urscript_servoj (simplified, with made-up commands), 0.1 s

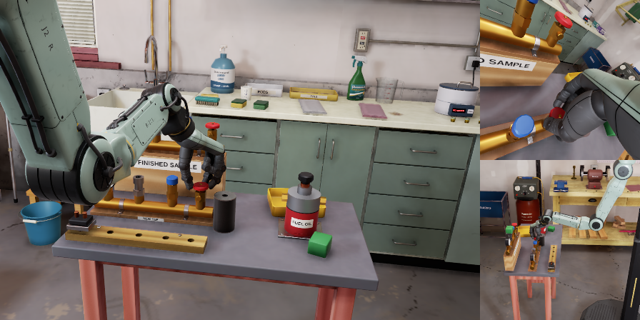R joints -11 14 87 -23 -72 39, 668 58 106, 0 0 -100, 90 -44 0, 28, tips 32 33 148, 30 79 150, 7 80 149, -14 52 67. Torso joints 835. Base. Camera -210 -403 530, 87 35 -34, 39 -92 5
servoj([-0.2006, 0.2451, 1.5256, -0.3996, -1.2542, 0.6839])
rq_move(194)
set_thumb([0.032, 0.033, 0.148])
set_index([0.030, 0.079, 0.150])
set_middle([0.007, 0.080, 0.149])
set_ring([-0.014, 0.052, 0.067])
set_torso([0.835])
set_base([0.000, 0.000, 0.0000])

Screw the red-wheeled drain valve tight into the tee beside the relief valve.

servoj([-0.2056, 0.2421, 1.5353, -0.4015, -1.2675, 0.6936])
rq_move(255)
set_thumb([0.032, 0.067, 0.135])
set_index([0.027, 0.058, 0.142])
set_middle([0.007, 0.062, 0.142])
set_base([0.000, 0.000, -0.0003])
